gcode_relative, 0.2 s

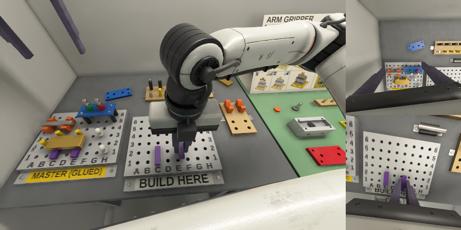R 289 -70 916, 0 -1 -100, -14 -99 1, 15. L 571 234 1087, 0 0 -100, 0 -100 0, 128. Base. Head -12 51. Camera 144 -16 1252, 61 -13 -78, -21 -98 0

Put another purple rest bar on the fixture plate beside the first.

T1 G91 G1 X-1.6 Y7.9 Z-9.4 A0.0 B0.0 C0.0 S0.0
